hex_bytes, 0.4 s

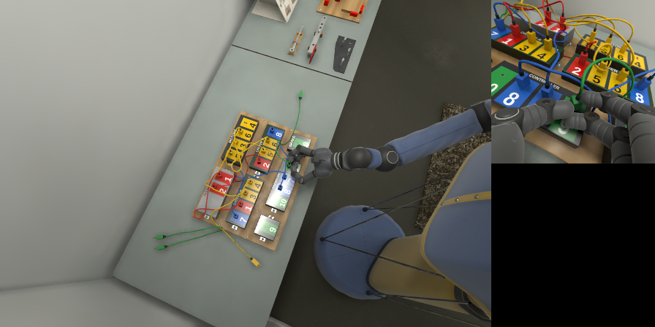R 122 1090 353, -79 60 11, 4 -13 99, 0, tips 0 -11 159, 15 19 164, -15 -1 157. Base. Camera 2005, -5 95 32, 100 5 0

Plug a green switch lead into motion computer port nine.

7E37FC81F800800800FFF800800800800800800800800800800800800
